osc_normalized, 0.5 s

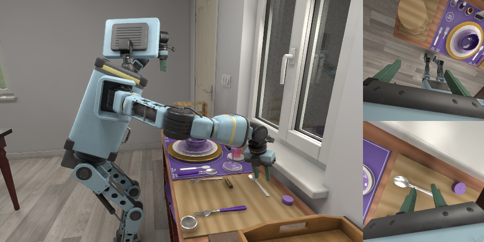R 605 -539 60, 26 -3 -97, 49 -86 16, 38. L 354 245 470, 0 0 -100, 0 -100 0, 110. Base. Camera 79 -1151 524, 27 92 -29, 96 -28 -1

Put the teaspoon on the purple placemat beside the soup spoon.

[-0.021, 0.007, 0.008, -0.089, 0.169, 0.554, 0.43, 0.000, 0.000, 0.000, 0.000, 0.000, 0.000, -1.00, 0.000, 0.000, 0.000]
